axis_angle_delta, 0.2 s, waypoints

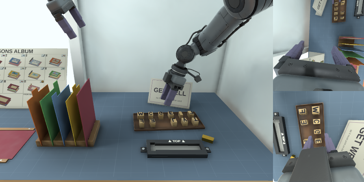R 220 -333 89, 4 32 -94, 99 -12 0, 42. L 372 2 372, 13 -45 -89, -88 36 -31, 94. Base. Camera -403 -20 442, 87 -25 -41, -28 -96 0

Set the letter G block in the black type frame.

right position: -0.3 1.1 -2.1; rotation: 0.45 -0.03 -0.89 5.6
left position: 0.0 0.0 0.0
base: 0.0 0.0 0.0
